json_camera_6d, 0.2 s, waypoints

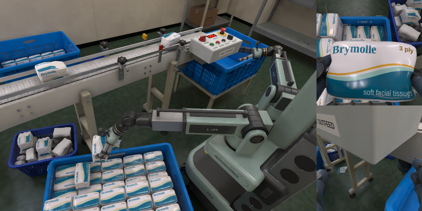R 570 -364 1373, -97 3 22, 14 -69 71, 126, tips 0 -75 146, 12 74 147, -12 74 147. L -294 211 980, -67 61 42, -19 -69 70, 99, tips 0 60 145, 12 -56 146, -12 -55 146. Camera 1389, 11 -71 -69
{"right": {"position": [0.570, -0.364, 1.373], "rotation": [-0.174, -0.720, -0.671, 0.139, -0.693, 0.707], "gripper": 0.126, "thumb": [0.000, -0.075, 0.146], "index": [0.012, 0.074, 0.147], "middle": [-0.012, 0.074, 0.147]}, "left": {"position": [-0.294, 0.211, 0.980], "rotation": [-0.716, -0.394, -0.576, -0.186, -0.688, 0.702], "gripper": 0.099, "thumb": [0.000, 0.060, 0.145], "index": [0.012, -0.056, 0.146], "middle": [-0.012, -0.055, 0.146]}}

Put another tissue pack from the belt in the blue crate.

{"right": {"position": [0.570, -0.364, 1.373], "rotation": [-0.174, -0.720, -0.671, 0.140, -0.693, 0.707], "gripper": 0.126, "thumb": [0.000, -0.075, 0.146], "index": [0.012, 0.074, 0.147], "middle": [-0.012, 0.074, 0.147]}, "left": {"position": [-0.308, 0.274, 1.016], "rotation": [-0.706, -0.360, -0.610, -0.245, -0.684, 0.687], "gripper": 0.084, "thumb": [0.000, 0.055, 0.146], "index": [0.012, -0.053, 0.146], "middle": [-0.012, -0.051, 0.146]}}
